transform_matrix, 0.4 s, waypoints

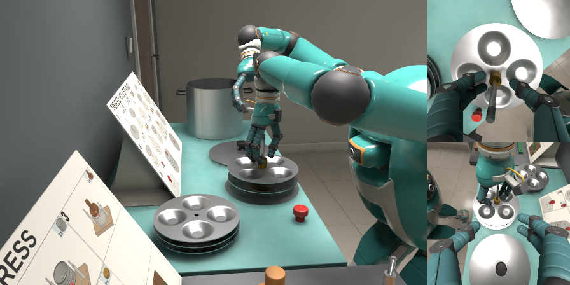R 397 -191 1076, 13 65 -75, 99 -9 9, 64, tips 0 -41 146, 12 40 147, -12 40 147. L 408 -70 974, 2 0 -100, -87 -50 -1, 39, tips 0 27 146, 12 -30 147, -12 -28 147. Base. Camera 726 766 1356, -20 -91 -36, -98 22 -2
right matrix: 0.002 0.992 0.127 0.397 0.753 -0.085 0.652 -0.191 0.658 0.094 -0.747 1.076; gripper: 0.064; thumb: 0.000 -0.041 0.146; index: 0.012 0.040 0.147; middle: -0.012 0.040 0.147
left matrix: 0.500 -0.866 0.016 0.408 -0.866 -0.500 -0.003 -0.070 0.011 -0.012 -1.000 0.974; gripper: 0.039; thumb: 0.000 0.027 0.146; index: 0.012 -0.030 0.147; middle: -0.012 -0.028 0.147
base: 0.000 0.000 0.000

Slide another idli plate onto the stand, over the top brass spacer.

right matrix: 0.002 0.992 0.127 0.403 0.753 -0.085 0.652 -0.185 0.658 0.094 -0.747 1.074; gripper: 0.063
left matrix: 0.501 -0.865 0.016 0.410 -0.865 -0.502 -0.004 -0.069 0.011 -0.012 -1.000 1.039; gripper: 0.064; thumb: 0.000 0.041 0.145; index: 0.012 -0.040 0.147; middle: -0.012 -0.040 0.147
